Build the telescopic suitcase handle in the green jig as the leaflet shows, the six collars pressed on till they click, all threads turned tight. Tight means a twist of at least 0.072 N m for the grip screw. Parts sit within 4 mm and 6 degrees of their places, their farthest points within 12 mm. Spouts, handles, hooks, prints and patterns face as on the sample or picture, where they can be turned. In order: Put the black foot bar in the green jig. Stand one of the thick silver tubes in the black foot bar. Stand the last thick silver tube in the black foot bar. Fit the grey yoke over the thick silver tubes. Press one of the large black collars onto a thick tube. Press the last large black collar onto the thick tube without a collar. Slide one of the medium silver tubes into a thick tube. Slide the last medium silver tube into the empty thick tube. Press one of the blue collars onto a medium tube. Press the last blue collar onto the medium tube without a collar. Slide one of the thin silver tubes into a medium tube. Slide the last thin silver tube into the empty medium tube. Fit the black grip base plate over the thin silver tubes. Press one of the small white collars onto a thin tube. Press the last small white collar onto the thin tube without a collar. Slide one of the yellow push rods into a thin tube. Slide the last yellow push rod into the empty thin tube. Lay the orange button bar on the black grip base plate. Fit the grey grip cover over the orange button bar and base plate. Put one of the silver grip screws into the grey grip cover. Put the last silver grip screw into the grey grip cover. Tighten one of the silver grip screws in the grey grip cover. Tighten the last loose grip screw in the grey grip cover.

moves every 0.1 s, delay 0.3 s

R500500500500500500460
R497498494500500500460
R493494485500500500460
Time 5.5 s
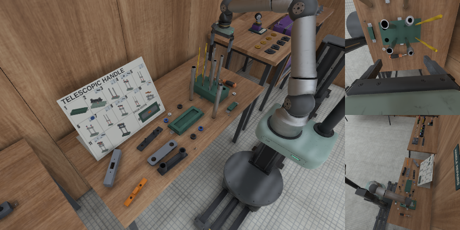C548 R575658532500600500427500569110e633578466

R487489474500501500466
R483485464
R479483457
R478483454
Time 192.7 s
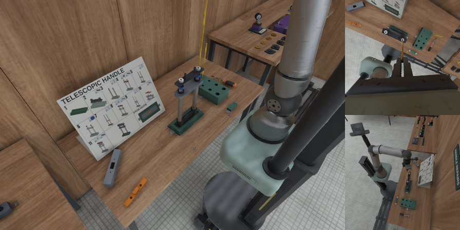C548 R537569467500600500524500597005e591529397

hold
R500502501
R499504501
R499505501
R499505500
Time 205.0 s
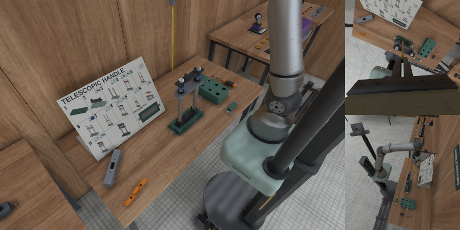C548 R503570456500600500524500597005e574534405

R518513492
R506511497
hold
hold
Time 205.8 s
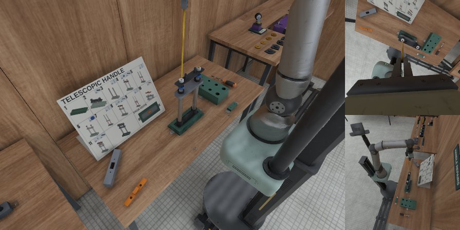C548 R514569444500600500524500597005e587529394

R500503500
R501505500
R501506500499500500500
R501506500
R500506500
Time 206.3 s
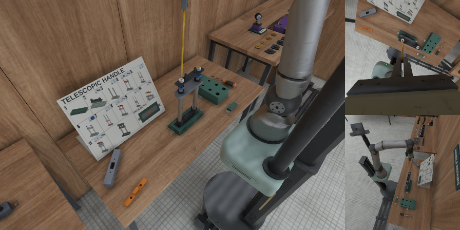C548 R514570444500600500524500597005e587529394

R500505500
R500505500
R500506500
R500506500
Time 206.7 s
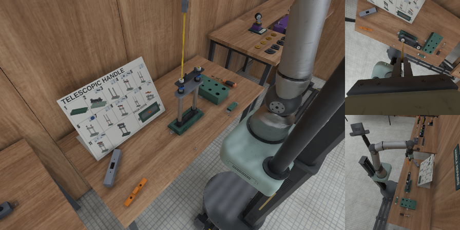C548 R515573444500600499524501597005e588529393

R500506500
R500504500
hold
hold
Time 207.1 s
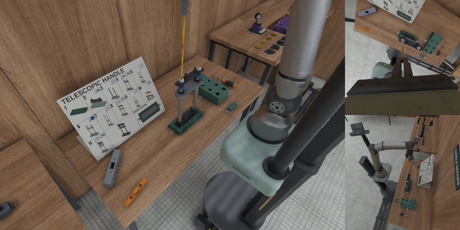C548 R515575444500600499524501597005e588529393

R500512500
R500525500
R500535500
R500541500
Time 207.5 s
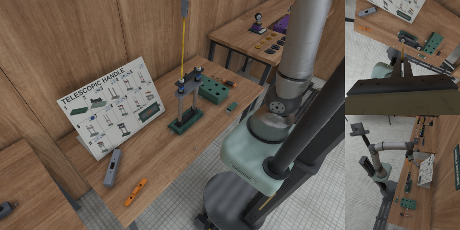C548 R515576444500600499524501597005e588529393

R500544500
R500545500
R500545500
R500545500
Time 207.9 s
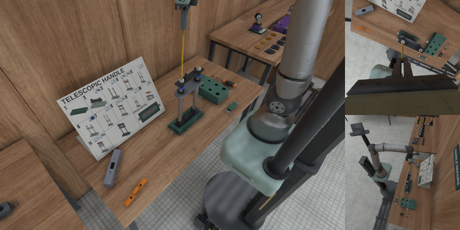C548 R515591444500600499524501597005e589529393

R500545500
R500544500
R500544500
R500544500
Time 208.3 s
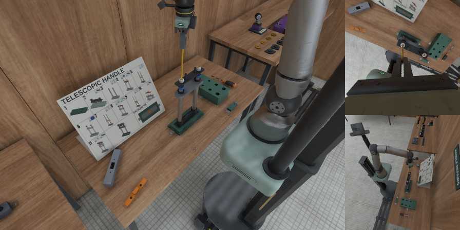C548 R515611444500600499524501597005e587530395

R500544500
R500541500
R500532500
R500523500
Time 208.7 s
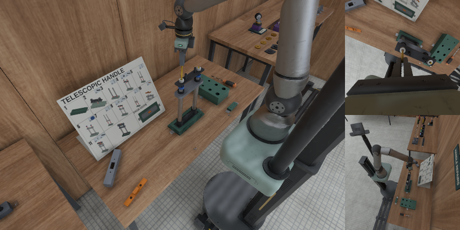C548 R514630444500600499524501597005e581531399

R500517500
R500514500
R501508500
hold
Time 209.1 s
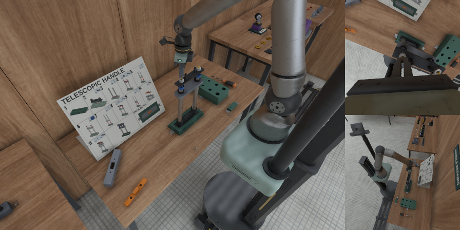C548 R514645444500600499524501597005e576534404

R500500500
hold
R500500500500500500510
R500500500500500501509
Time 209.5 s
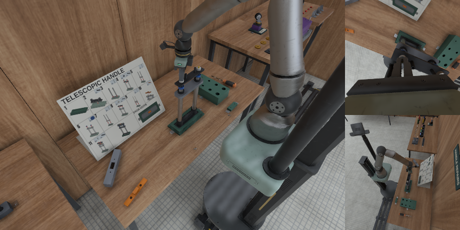C548 R515649444500600499524501597005e574534405

hold
hold
hold
hold
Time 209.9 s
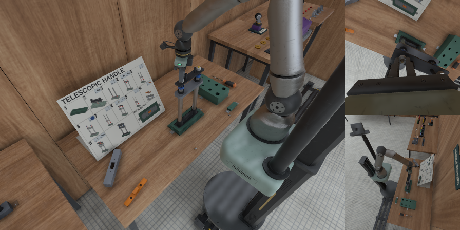C548 R514649444500600499524501597014e574534405

R500498500
R500490500
R500481500
R500477500
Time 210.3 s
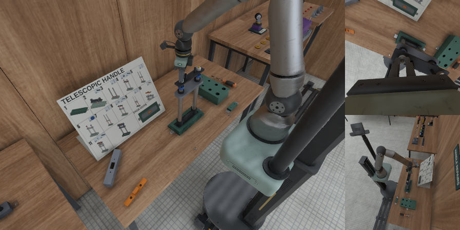C548 R514649444499600499524501597014e574534405

R500479500
R500488500
R500496500
hold
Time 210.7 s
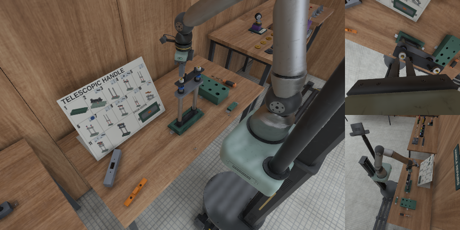C548 R514641444499600499524501597014e577533402

hold
hold
R495502490500497500522
R488503479500494500500
R482505467501491499500
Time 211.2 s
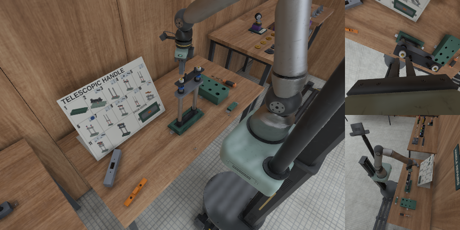C548 R514639444499600499524501597014e579532401

R477508459500488500500
R475512456500486500500
R476517456500485500500
R477522456500485500500
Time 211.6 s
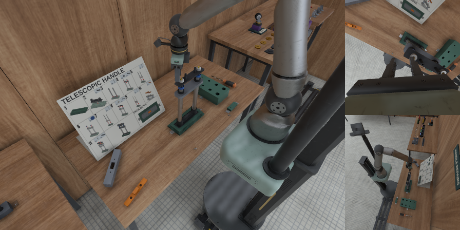C548 R507641431500600499511501599036e576533399

R477525458500486500500
R478530461500486500500
R479533463500486500500
R480534464500486501500
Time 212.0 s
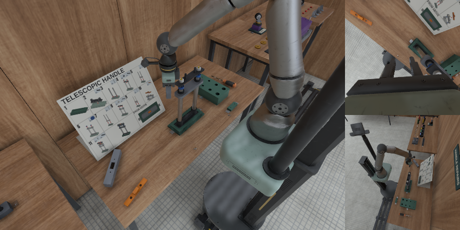C548 R497650412500600500488500599036e567536398

R480534464500486501500e466518493
R480535464500486500500
R480536464500486500500
R480535465499486501500
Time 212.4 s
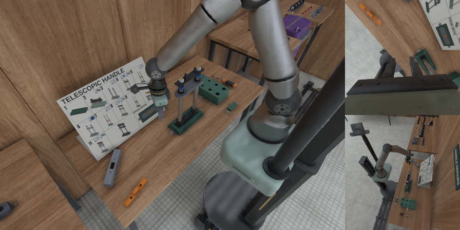C548 R489663397500600500470500595036e556541398

R481535464499486501500
R481535464500486500500
R480535464501486500500
R480535465500486501500
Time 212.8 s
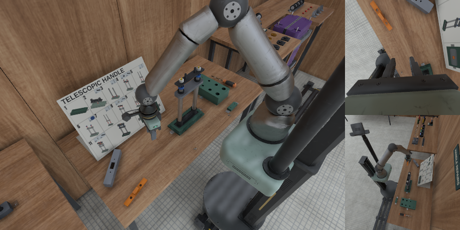C548 R480679382500600499450501587036e541551394

R481535465500486501500
R481535465500486500500
R480535464500486500500
R480534466500487501500
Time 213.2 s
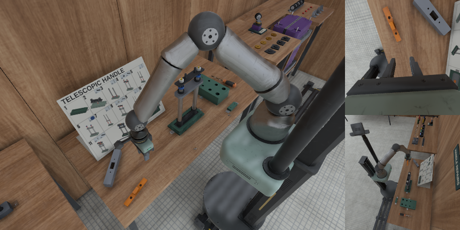C548 R472695366500600500433500574036e527564387

R482533469500488501500
R489528479500492501500
R495523489499496500500
R498512496
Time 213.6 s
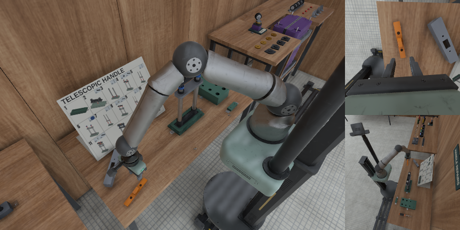C548 R463712349500600501418500557036e515584376

hold
R500499500500500501500
hold
hold
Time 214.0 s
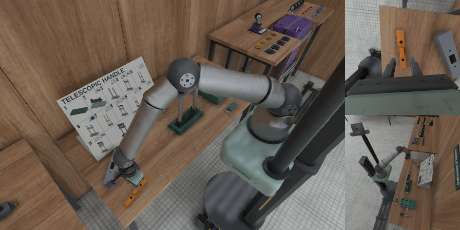C548 R461718346501600500416501554036e512590375

R500509500
R500518500
R500523500
R500524500
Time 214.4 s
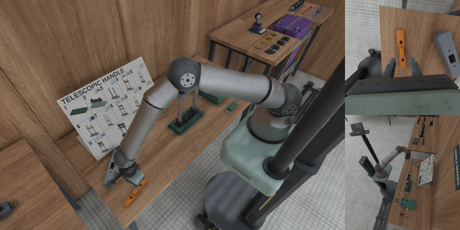C548 R461718346500600500416500554036e512590374

R501523500
R500521500
R500517500
R500514500
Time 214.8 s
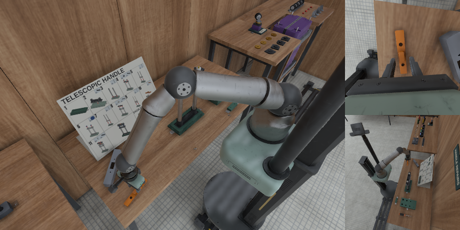C548 R461729346500600500416500554036e510599373

R500508500
hold
hold
R500500500500500500464
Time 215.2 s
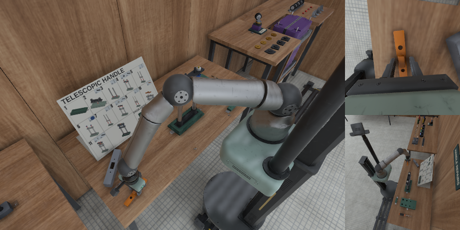C548 R461735346500600500416500554036e509604372

hold
hold
hold
hold
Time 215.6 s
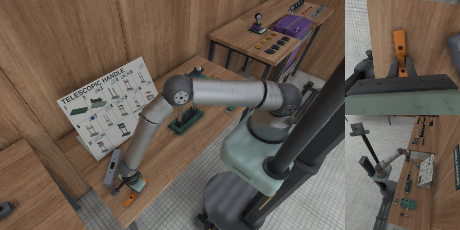C548 R461735346500600500416500554015e509604372

hold
R501489500
R502477502
R507468513
R514465524500501500500
R518463530500502500500
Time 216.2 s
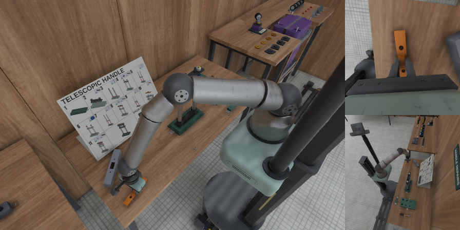C548 R462732346500600500416500554015e509603372

R519463531500502499500
R519463532500502499500
R519463533
R519463533500502499500
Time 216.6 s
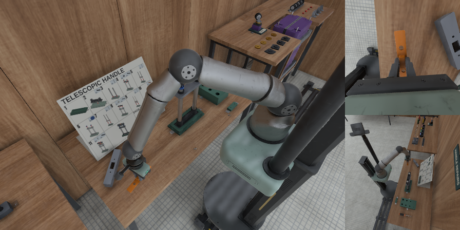C548 R468717356499600500417499555015e514586379

R519463533
R519463532500502500500
R519463532
R519464532500502499500
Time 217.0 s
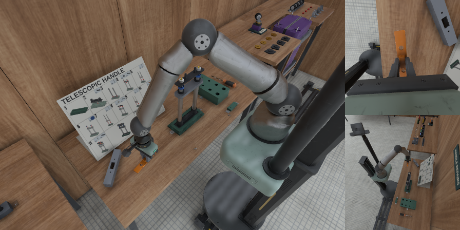C548 R476700371500600500418500558015e523570389

R519464532500502499500
R519463532
R519463532500502500500
R519464532
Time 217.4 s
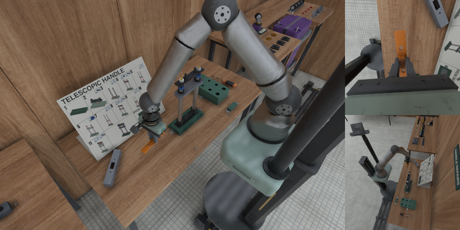C548 R484684385500600500420500560015e536555399

R519464533500502499500
R519463533
R519463532500502500500
R519463532
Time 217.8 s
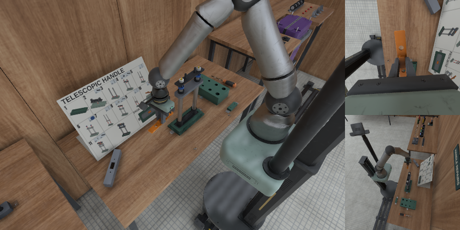C548 R494666401500600500422500562015e557542405

R519463532500502500500
R519465533500502499500
R520467535501502499500
R522472538500502500500
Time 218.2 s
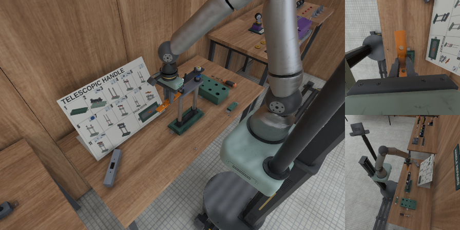C548 R502649415499600500423500564015e573535404

R524478540500502500500
R525486543
R526493544500502500500
R526497544
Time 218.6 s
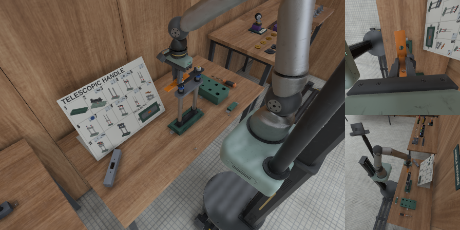C548 R512637432499600500425500566015e583531401

R524500541501502499500
R517505530
R510509518
R505506508500500500500
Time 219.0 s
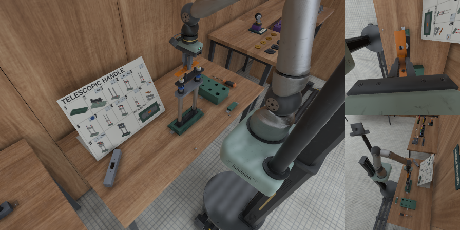C548 R523635451500600500427500568015e586531404

R502502502
hold
hold
R500501500502500502500
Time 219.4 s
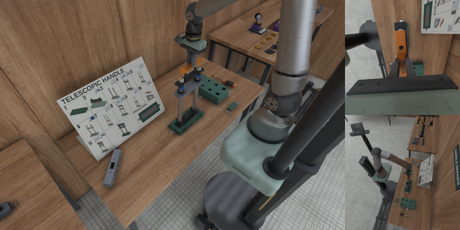C548 R526637456500600500427500569015e585532406

R500503500505500505500
R501504499508500508500
R501504498509500510500
R501504498510500511500
R501505499511500512500
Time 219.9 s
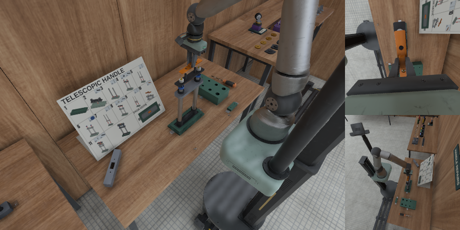C548 R526638456497600503427495569015e587531404

R501505499511500512500
R501504499511500511500
R501504499511501511500
R501503498510500510500
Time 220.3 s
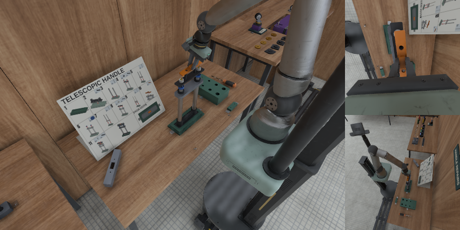C548 R526640455480596518430473566015e591529396

R501502498508500508500
R501502499505500506500
R501504500503500503500
R500504501
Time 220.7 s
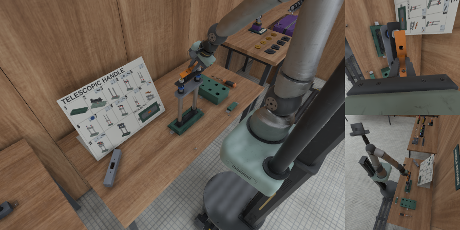C548 R527642454465588533436452560015e595528390

R498503502
R496501504
R495500505
R495500504499500499500
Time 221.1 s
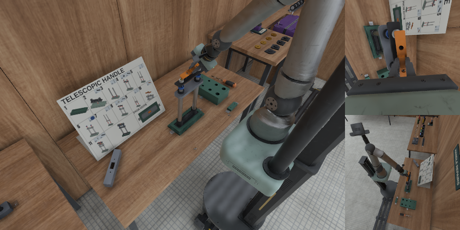C548 R527643454460584538439445558015e595528390

R497501503494500494500
R499501501489500489500
R499501501487500487500
R499502500487500486500
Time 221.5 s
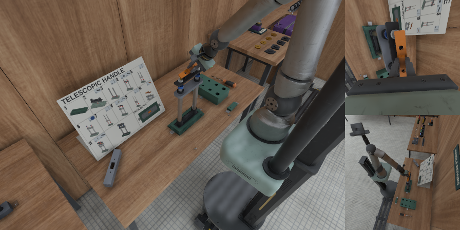C548 R525643456461584537439446558015e594528392

R499502501487500486500
R500502501487500487500
R500502501487500487500
R500502500488500487500
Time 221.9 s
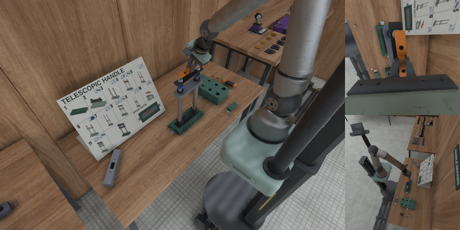C548 R524644456478595521431469566015e590530399

R501502498493500492500
R503501496
R503500497500500500500
hold
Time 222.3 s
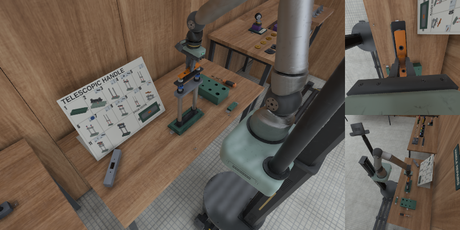C548 R524645457499600501427499569015e583534410

hold
hold
hold
R500502500
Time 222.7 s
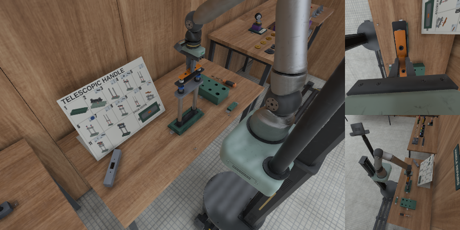C548 R525645456500600500428500569015e583533410

R501503499
R501504499
R500505500500501500500
R500500500500500500500
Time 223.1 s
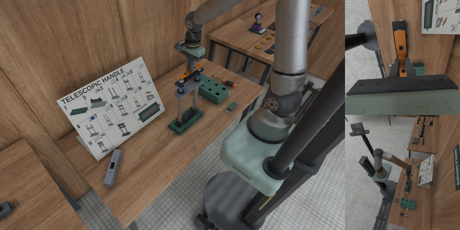C548 R525645456500600500427500569015e583533410

R500500500
hold
hold
hold
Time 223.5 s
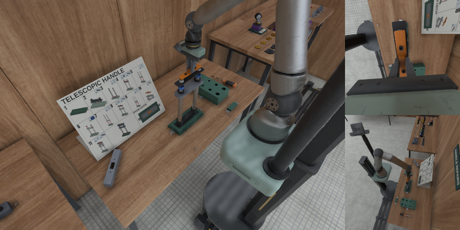C548 R525645456500600500428499569015e583533410

hold
R500500500500500500510
R500500500500500500509
hold
hold
